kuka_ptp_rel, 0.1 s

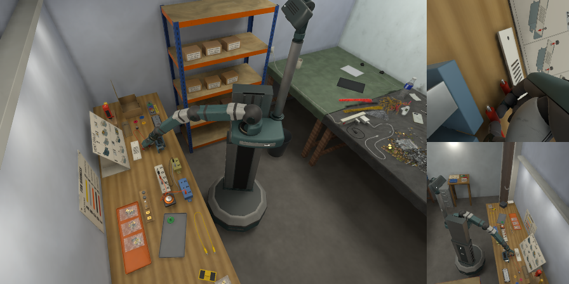R joints 98 93 41 5 -50, -58 -735 1, -48 -16 -86, 50 -86 -12, 1, tips 18 34 106, 19 57 108, 7 43 68. Torso joints 794. Base. Camera 1029 -130 1311, -66 -6 -75, -9 100 0

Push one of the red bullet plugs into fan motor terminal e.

PTP_REL {A1 -0.05, A2 -0.26, A3 0.57, A4 -0.31, A5 0.03}
GRIP(0.1)
